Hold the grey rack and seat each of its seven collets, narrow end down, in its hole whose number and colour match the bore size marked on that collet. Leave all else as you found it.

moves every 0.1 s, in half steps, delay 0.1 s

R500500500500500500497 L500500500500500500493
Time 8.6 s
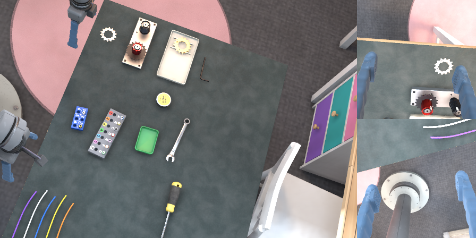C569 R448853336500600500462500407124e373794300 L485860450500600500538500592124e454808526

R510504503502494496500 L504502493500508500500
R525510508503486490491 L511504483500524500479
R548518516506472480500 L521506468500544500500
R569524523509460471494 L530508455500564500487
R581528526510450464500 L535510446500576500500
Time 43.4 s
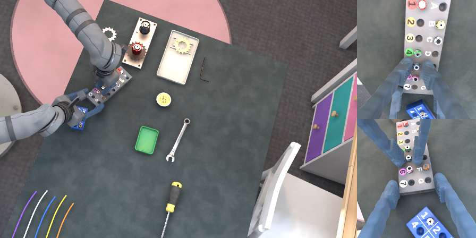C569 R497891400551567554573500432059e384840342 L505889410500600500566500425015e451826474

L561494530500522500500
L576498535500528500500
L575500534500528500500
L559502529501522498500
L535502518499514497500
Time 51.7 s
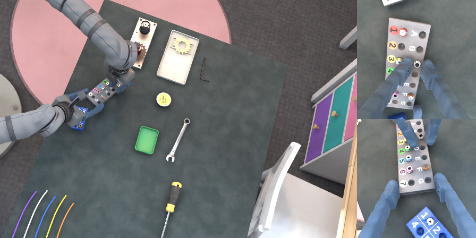C569 R497891400551567554573500432059e384840342 L517891413500600500573500432014e453819466

hold
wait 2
L500498500
L500494500
L500490500
L500486500
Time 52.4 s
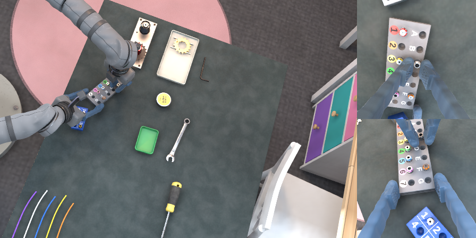C569 R497891400551567554573500432059e384840342 L517890413500600500573500431010e453819466

L500480500
L498476499500498500500
L487478491500486500500
L470486480500470500500e495512509
L450492470500452500500
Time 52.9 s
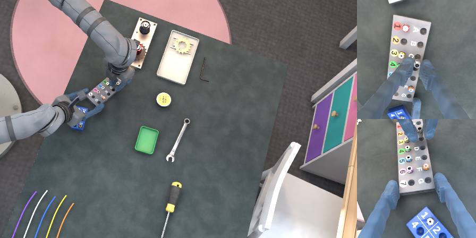C569 R497891400551567554573500432059e384840342 L516886412500600500576500435010e454819468

L438496463502438501500
L430498457499430502500
L431502455499430502500
L441504462499438502500
L453504469501452503500
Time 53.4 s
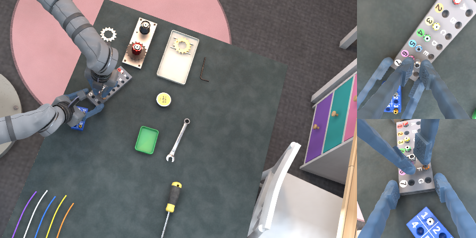C569 R497891400551567554573500432059e384840342 L502885403501600500597499477010e450826469

L472502481501470503500
hold
hold
hold
hold
L499508502
